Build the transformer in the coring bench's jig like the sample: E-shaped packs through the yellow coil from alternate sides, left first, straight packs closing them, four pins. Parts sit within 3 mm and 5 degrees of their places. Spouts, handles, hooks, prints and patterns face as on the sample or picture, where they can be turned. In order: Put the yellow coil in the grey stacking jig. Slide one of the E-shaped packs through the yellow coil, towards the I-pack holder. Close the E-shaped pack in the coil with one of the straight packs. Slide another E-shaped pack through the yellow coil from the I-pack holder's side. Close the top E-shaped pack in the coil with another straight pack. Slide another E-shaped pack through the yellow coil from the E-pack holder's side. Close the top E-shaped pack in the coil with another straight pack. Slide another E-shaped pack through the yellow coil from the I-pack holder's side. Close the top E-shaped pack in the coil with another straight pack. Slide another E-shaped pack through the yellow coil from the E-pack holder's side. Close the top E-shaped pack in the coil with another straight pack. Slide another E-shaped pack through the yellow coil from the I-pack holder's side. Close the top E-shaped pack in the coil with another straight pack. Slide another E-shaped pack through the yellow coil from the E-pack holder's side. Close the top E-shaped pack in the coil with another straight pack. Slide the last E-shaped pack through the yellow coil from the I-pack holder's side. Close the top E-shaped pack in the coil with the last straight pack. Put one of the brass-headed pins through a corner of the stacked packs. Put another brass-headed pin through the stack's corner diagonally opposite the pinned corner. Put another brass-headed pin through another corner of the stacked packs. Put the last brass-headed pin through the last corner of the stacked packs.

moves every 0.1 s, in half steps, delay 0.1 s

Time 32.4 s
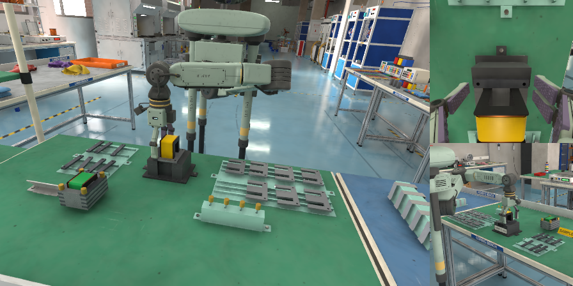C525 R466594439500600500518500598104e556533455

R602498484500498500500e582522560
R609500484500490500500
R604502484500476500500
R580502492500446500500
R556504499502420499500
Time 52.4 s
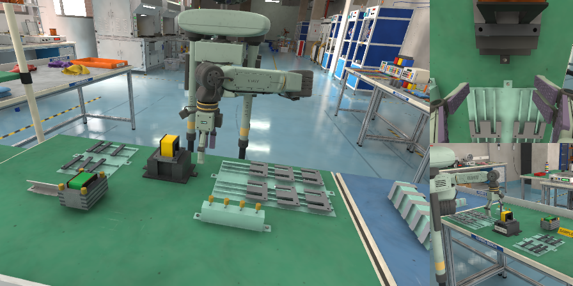C525 R505594428499600500518500598104e582544477

R595518454
R595516454
R595516454
R592518457
R581524462
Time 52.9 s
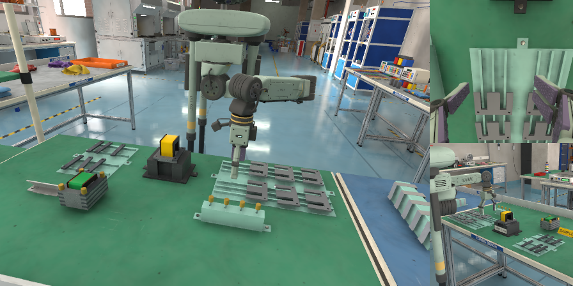C525 R529598416499600500518500598104e588549486

R567528470
R542524483
R523520491
R509512496
hold
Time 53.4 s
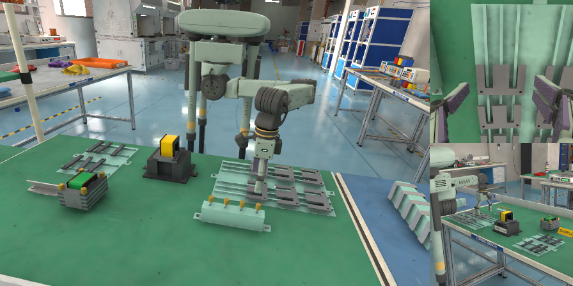C525 R542604411499600500518500598104e589552488

R500500500
hold
hold
R500514500
R500526500
R500532500
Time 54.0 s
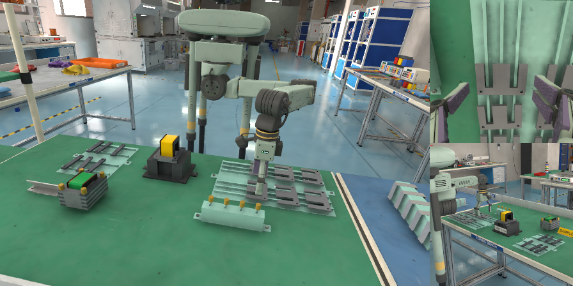C525 R542606411500600500518500598104e589553488

R500528500
R498518501
R500508500
hold
hold
